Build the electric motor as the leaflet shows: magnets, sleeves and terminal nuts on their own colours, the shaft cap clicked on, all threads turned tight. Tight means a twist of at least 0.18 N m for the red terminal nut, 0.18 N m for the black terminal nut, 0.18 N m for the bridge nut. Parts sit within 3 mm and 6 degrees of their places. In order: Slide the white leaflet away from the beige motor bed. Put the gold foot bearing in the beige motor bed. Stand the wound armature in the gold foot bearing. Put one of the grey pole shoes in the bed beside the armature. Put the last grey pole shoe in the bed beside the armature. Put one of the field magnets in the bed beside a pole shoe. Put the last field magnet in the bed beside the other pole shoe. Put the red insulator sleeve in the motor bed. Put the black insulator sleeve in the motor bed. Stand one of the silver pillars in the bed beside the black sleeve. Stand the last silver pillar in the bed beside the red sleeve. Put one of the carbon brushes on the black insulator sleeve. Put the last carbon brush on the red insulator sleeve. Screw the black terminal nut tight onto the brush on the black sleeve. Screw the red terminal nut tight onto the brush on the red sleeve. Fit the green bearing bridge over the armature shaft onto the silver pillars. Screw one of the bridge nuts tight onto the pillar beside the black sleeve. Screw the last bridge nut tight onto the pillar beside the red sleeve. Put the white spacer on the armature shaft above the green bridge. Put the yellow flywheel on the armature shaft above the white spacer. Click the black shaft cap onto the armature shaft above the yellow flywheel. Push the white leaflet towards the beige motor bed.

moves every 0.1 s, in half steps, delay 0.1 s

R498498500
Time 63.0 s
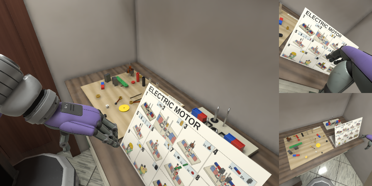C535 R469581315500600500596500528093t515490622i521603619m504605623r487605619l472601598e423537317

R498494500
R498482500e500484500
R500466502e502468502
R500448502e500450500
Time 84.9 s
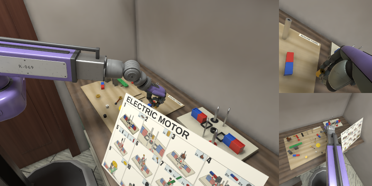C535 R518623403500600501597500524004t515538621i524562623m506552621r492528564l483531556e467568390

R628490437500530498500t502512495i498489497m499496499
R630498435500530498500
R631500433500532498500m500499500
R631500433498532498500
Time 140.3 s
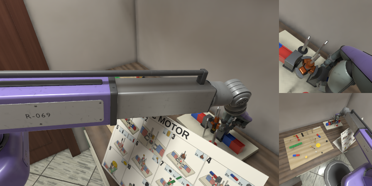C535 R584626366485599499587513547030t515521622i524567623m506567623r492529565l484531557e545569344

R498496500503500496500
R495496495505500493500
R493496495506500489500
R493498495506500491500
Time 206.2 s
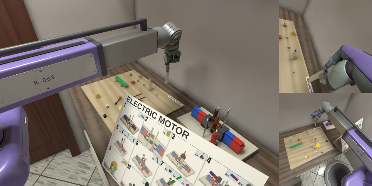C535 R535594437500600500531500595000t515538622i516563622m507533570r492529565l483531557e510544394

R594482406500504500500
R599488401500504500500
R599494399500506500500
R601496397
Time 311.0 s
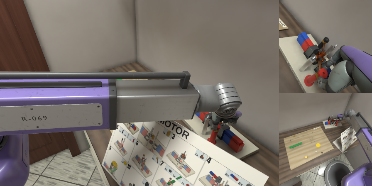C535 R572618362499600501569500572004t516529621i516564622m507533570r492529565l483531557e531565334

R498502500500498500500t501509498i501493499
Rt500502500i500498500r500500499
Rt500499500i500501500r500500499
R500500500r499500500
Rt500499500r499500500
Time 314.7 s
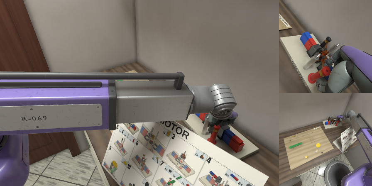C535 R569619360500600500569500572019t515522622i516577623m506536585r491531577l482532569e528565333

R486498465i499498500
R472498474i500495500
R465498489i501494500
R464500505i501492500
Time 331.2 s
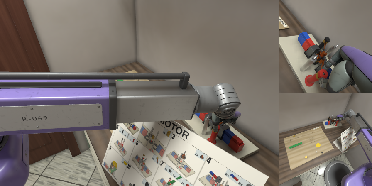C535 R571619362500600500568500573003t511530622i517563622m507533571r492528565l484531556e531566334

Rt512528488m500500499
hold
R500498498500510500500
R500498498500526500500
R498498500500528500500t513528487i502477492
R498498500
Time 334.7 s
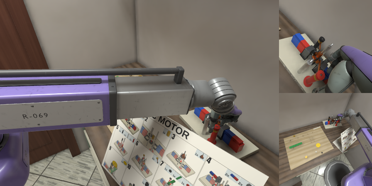C535 R571616362500600500578500563068t515499624i520594622m504571620r491532578l482532570e528563336

Rm502516499
Ri501501500
R498492502t500502500i500498501m500498500
R488476512t500506500i500495502m500493500
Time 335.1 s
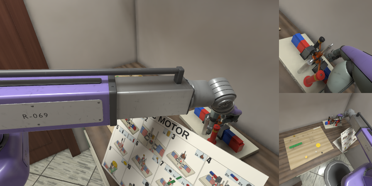C535 R571616362500600500578500563093t515490622i524604619m506605623r491532578l482532570e528563336

R474460528t500509500i500492502m500490500
R453458552t500510500i500491503m500489500
R437466573500502500500t500510500i500491502m500489500
R426476590t500511500i500493502m500489500
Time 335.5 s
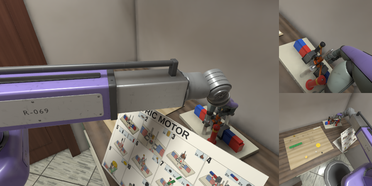C535 R567610367500600500578500563081t515499622i524596621m506594623r491532578l482532570e524558340

R418484596500502500500t500510500i500492501m500489500
R413490601500502500500t500509500i500491500m500489500
R410494605t500507500i500490500m500495500
R407498610502502500500t500506500i500490500m500495500
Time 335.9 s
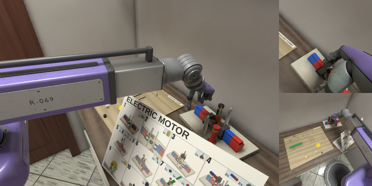C535 R552607385500600500579500562056t515511622i523585623m506580623r491532578l482532570e509555355

R407498610502502500500t500506500i500495500
R405498612t500497500i500499500m500498500
R405498612500502500500t501504499i500495500m500494499r500499498l500500499
R405498612t500498500i500498500m500499500r500500499l500500501
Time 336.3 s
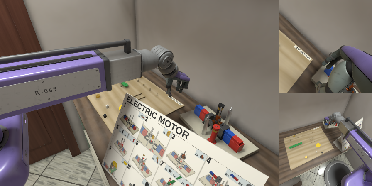C535 R535607406500600500580500561044t515517622i523577623m506576623r491532578l482532570e494555373

R405498610502504502500t500502500i500499500
R405498610t500502500i500499500m500501500
R405498610i500501500m500501500
R405498612500502500500
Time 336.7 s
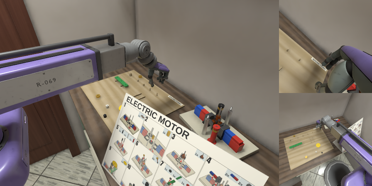C535 R517607428500600500581500559041t515518622i524574623m506574623r491532578l482532570e479555391

R407498610
R407498610502502500500
R408498608502502500500
R408500608
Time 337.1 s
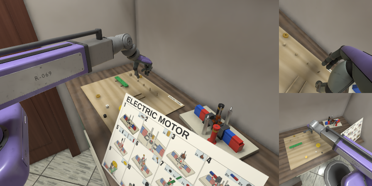C535 R499607450500600499582500558040t515520622i524575623m506575623r491532578l482532570e464555410

R408504608500502500500
R410512607
R414524599502502500500
R424542589502502500500
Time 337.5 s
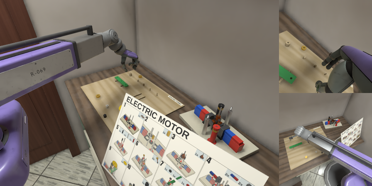C535 R481608471500600499583500556040t515520622i524575623m506575623r491532578l482532570e450556429

R432558579
R447576561
R461586541
R479580522
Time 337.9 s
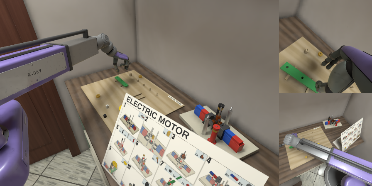C535 R468619487501600499583500555040t515520622i524575623m506575623r491532578l482532570e439565444

R492562509
R498534502
hold
hold
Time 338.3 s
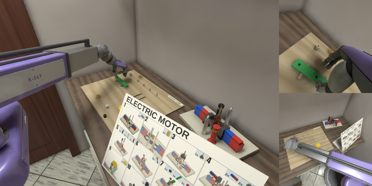C535 R465632490500600500583500555040t515520622i524575623m506575623r491532578l482532570e437577448

hold
hold
R500516498500502502500
R500532498t500502500i500498500m500499500
R500542498t500505500i500495500m500495500
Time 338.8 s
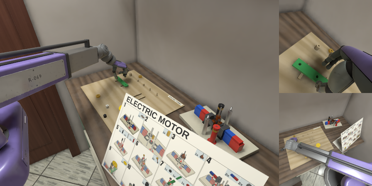C535 R465633490500600500583500555040t515520622i524575623m506575623r491532578l482532570e437577448

R500536498i500495500
R498524498t500504500i500494500m500496500
Rt500504500i500494500m500496500
R500498498t500504500i500494500m500496500
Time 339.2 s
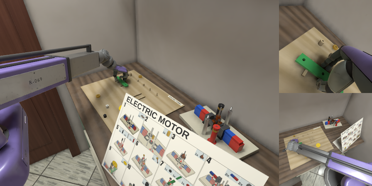C535 R465640490499600500584501555031t515524622i524570623m506570623r491532578l482532570e437584448

Rt499504500i500494500m500496500
Rt499501500i500498500m500496500
Rt500499500m500495500
Rt500503499i500497500m500499500
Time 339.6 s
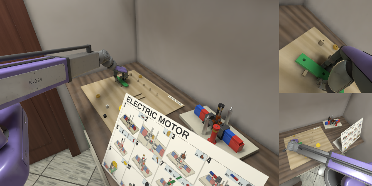C535 R465640490499600500584501555024t515526622i524565623m506565623r491532578l482532570e437584448

Rt501512497i499493499m500497499r500499498l501500499
Rt502521494i499490498m500493497r500499496l501500497
Rt503525491i498488497m499490496l502499496
Ri498488497m499490495r500499496l502499496
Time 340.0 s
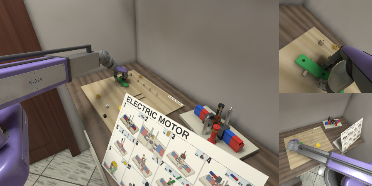C535 R465640490499600500584501555022t515527622i524563623m506564623r491531577l482532568e437584448

R500484498t503524491i498486496m499489495r500499496l502500496
R500458498r500499496l501499496
R503432493500502500500r500499496l501499496
R509416487500504500500r500499496l500499496
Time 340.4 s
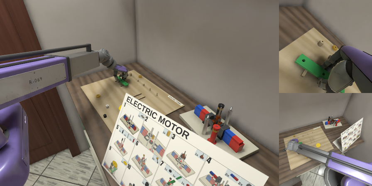C535 R465637490500600500584501555021t515528622i524563623m506564622r492530572l484531563e437581448

R521410478500510500500r500499496
R530412469500514500500r500499496l500501498
R543418457500518500500r500500496
R553424447500524500500
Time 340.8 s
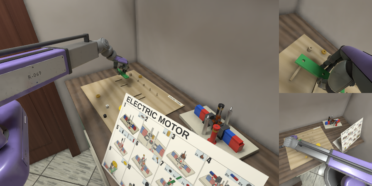C535 R469622487499600500587501550021t515528622i524563623m506564622r492529568l483530559e439568445

R563434437500528500500r500500496l500501499
R571442428500532500500
R576450423500534500500
R583458416498536500500
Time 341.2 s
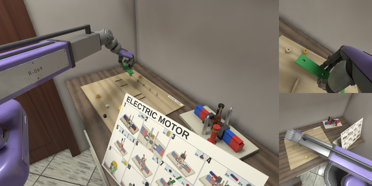C535 R480609476499600500594501534021t515528622i524563623m506564622r492529565l483531556e446557439

R588464413498538498500
R590472412498540498500
R593478408500542500500
R596482404500544500500
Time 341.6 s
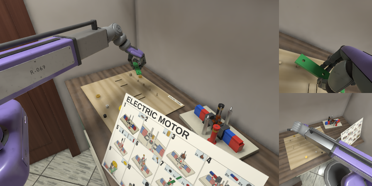C535 R496602460499600500599501510021t515528622i524563623m506564622r492528564l483531556e458551430

R601486399498544500500
R603490398498546500500
R604494396498546500500
R604498396498546498500
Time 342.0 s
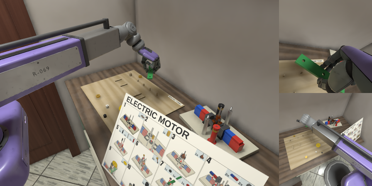C535 R515599441499600501598501482021t515528622i524563623m506564622r492528564l483531556e473549421

R606498394498546498500
R606500396498548500500
R606500396498548500500
R601500399498546500500
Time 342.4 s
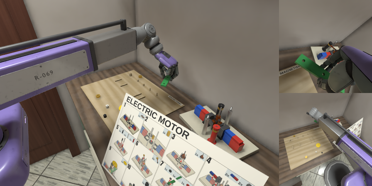C535 R535599422499600501588501453021t515528622i524563623m506564622r492528564l483531556e492549413

R601500397500544500500
R599502401500544500500
R598504403498542498500
R594504406498542498500
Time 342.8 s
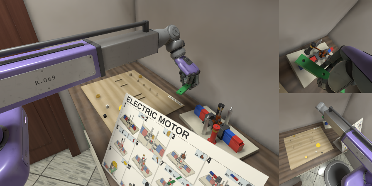C535 R554600403499600501570502429021t515528622i524563623m506564622r492528564l483531556e513549404

R591504408498540500500
R588506411500540500500
R576510423500534500500
R558514440500526498500
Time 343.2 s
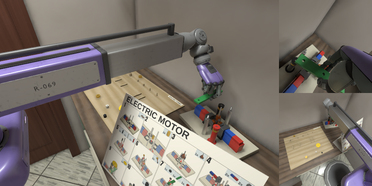C535 R572601386499600501549501413021t515528622i524563623m506564622r492528564l483531556e534550394

R536514460498516498500
R516508481498508500500
R503500494
hold
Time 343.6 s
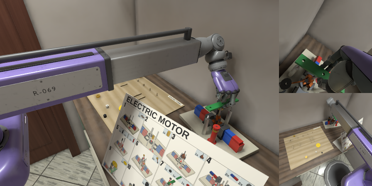C535 R580604377499600501537501407021t515528622i524563623m506564622r492528564l483531556e545553389

hold
hold
R498506498502502498500
R498512498505502497500
R498510498505502497500t504525491i497486496m500490496
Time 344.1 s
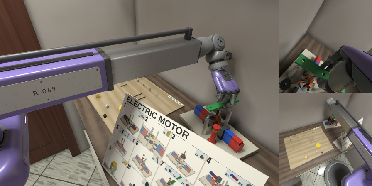C535 R580604377499600501536501407021t515528622i524563623m506564622r492528564l483531556e545553389

hold
hold
R498498498
R498502498502500500500
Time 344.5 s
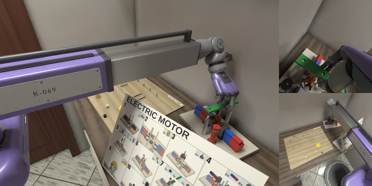C535 R580606377501600503536502407021t515528622i523563623m506564622r492528564l483531556e544554389

R498506498
R500508498502500500500
R500508498
R498508498
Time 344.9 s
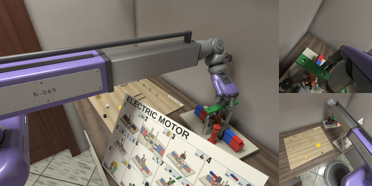C535 R580607377501600504536503407021t515528622i523563623m506564622r492528564l483531556e544555388

R498510498
R498510498
R500510498
R500508498
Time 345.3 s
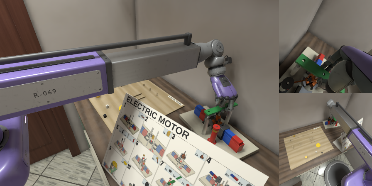C535 R580609377500600504536503407021t515528622i523563623m506564622r492528564l483531556e544557388

R500508498
R500508498
R498508498
R498508498
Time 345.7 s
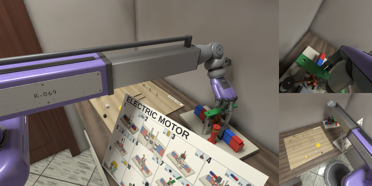C535 R581611377500600504536503407021t515528622i523563623m506564622r492528564l483531556e545559388

R498508498
R498508498
R498510498
R498510500
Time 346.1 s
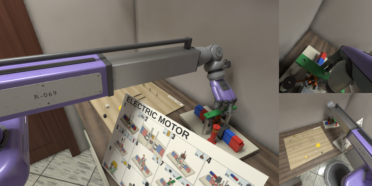C535 R581614377500600504536503407021t515528622i523563623m506564622r492528564l483531556e545561388

R500510500
R500510500
R498510498
R498506498
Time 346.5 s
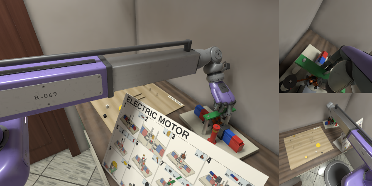C535 R581616377500600504536503407021t515528622i523563623m506564622r492528564l483531556e545563388

hold
hold
Rt502515495i499492498m500494498
Rt500503500i500499500m500499500r500500499
Rt500499500i500501500m500501500r500500501
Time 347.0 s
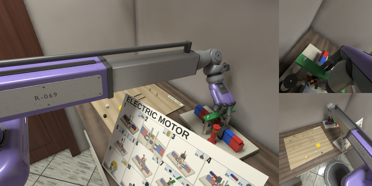C535 R581617377501600504536503407021t515528622i523563623m507564622r492528564l483531556e545564388

R498500498r499500500
Rt500500499i500501500m500501500r500500499
Rt500499500m500501500r500500499
Rt500496500i500504500m500504500
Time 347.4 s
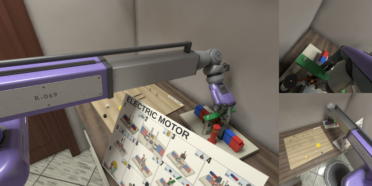C535 R581617377500600504536503407025t515526622i523565623m507566623r492528565l483531556e545564388

Rt500494500i500508500m500507500r500500503l499501504
Rt500497500i500508500l500500508
Rr499502509l500500510
Ri500501499l500500505
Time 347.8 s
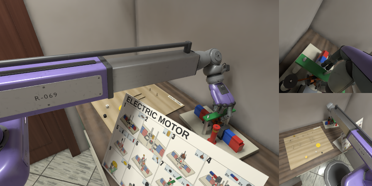C535 R581617377500600504536503407036t515521622i523572624m507572623r492528567l482532560e545564388

R498490498r500501504l500500505
R498468498t500501500r500501503l500500504
R498446498r500501503l500501504
R498438498
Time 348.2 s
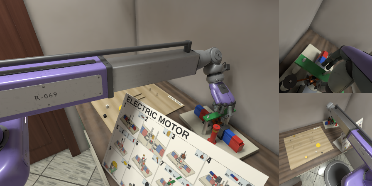C535 R581615377500600504536503407037t515521622i523573623m507573623r492530575l482531567e545562388

R500446500l500501502
R500468500
hold
hold
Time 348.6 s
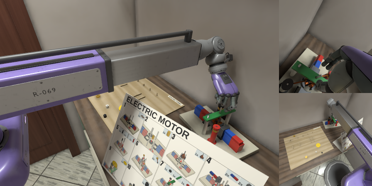C535 R581606378501600504536503407036t515522622i523573623m507573623r491531578l482532570e545554388

hold
Rt500498500i500503500m499499500
Rt500490501i498512500m499491497
Rt500479501i496522498m498479486
Rt500473500i494525496m500469473
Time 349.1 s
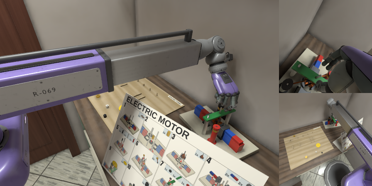C535 R581606378500600504536503407040t515519623i523577623m506570622r491531578l482532570e545554388

Rt500478499i494518496m501476474
Rm502486479
hold
Rm500498494
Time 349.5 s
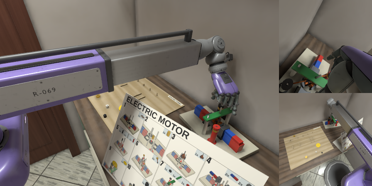C535 R581606377501600504536503407064t515492623i516603619m506539593r491531578l482532570e545554388

hold
R478498508500496500500t501504499i500497501
R449498521500492500500t501508500i500493502
R422498536500488500500t500510500i499491503
